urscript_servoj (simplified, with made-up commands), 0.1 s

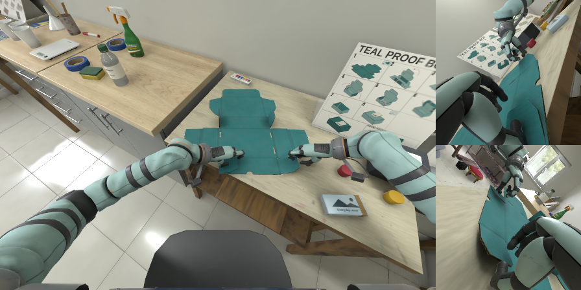R joints 9 62 -8 112 121 -70 -36, 399 -269 20, 8 23 -97, 31 92 25, 13, tips 14 21 90, 15 55 91, 5 36 62. L joints 37 32 -49 113 64 -47 3, 400 -55 16, 14 -43 -89, -27 85 -45, 21, tips 13 -17 90, 14 -63 92, 5 -37 62. Torso joints 231. Base. Head 0 48. Camera 138 -1 504, 56 0 -83, 0 -100 0
right: servoj([0.1609, 1.0904, -0.1427, 1.9489, 2.1153, -1.2263, -0.6285])
right: rq_move(215)
right: set_thumb([0.014, 0.021, 0.090])
right: set_index([0.015, 0.055, 0.091])
right: set_middle([0.005, 0.036, 0.062])
left: servoj([0.6494, 0.5535, -0.8466, 1.9787, 1.1235, -0.8119, 0.0497])
left: rq_move(190)
left: set_thumb([0.013, -0.017, 0.090])
left: set_index([0.014, -0.063, 0.092])
left: set_middle([0.005, -0.037, 0.062])
set_torso([0.231])
set_base([0.000, 0.000, 0.0000])
set_head([0.0009, 0.8361])

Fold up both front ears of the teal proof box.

right: servoj([0.1604, 1.0745, -0.1632, 1.9200, 2.0870, -1.2300, -0.6522])
right: rq_move(216)
right: set_thumb([0.015, 0.022, 0.090])
right: set_index([0.015, 0.057, 0.091])
right: set_middle([0.005, 0.036, 0.063])
left: servoj([0.6353, 0.5492, -0.8551, 1.9516, 1.1314, -0.7588, -0.0099])
left: rq_move(182)
left: set_thumb([0.013, -0.014, 0.091])
set_head([0.0022, 0.8357])
